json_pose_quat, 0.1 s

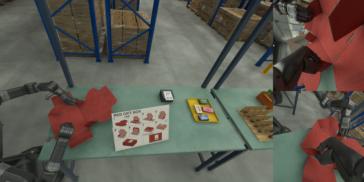R 452 -196 70, -3 1 -100, 0 100 1, 0, tips 16 42 122, 22 54 124, 5 54 124, -13 54 122, -27 53 109. L 588 55 69, 63 0 -78, 1 100 0, 0, tips 14 -40 123, 21 -51 126, 4 -52 124, -13 -52 121, -29 -48 109. Base. Camera 539 -802 1014, 45 54 -71, 82 -56 9
{"right": {"position": [0.452, -0.196, 0.070], "rotation": [0.016, 0.000, -1.000, -0.006], "gripper": 0.000, "thumb": [0.016, 0.042, 0.122], "index": [0.022, 0.054, 0.124], "middle": [0.005, 0.054, 0.124], "ring": [-0.013, 0.054, 0.122], "little": [-0.027, 0.053, 0.109]}, "left": {"position": [0.588, 0.055, 0.069], "rotation": [0.334, 0.003, 0.942, -0.001], "gripper": 0.000, "thumb": [0.014, -0.040, 0.123], "index": [0.021, -0.051, 0.126], "middle": [0.004, -0.052, 0.124], "ring": [-0.013, -0.052, 0.121], "little": [-0.029, -0.048, 0.109]}, "base": [0.000, 0.000, 0.000]}

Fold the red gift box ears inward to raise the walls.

{"right": {"position": [0.470, -0.197, 0.054], "rotation": [0.002, -0.005, -1.000, -0.001], "thumb": [0.021, 0.076, 0.102], "index": [0.020, 0.036, 0.115], "middle": [0.005, 0.045, 0.120], "ring": [-0.012, 0.049, 0.119], "little": [-0.027, 0.054, 0.109]}, "left": {"position": [0.572, 0.055, 0.058], "rotation": [0.369, 0.011, 0.929, 0.012], "thumb": [0.021, -0.077, 0.101], "index": [0.018, -0.026, 0.113], "middle": [0.005, -0.043, 0.119], "ring": [-0.012, -0.046, 0.118], "little": [-0.025, -0.047, 0.108]}}
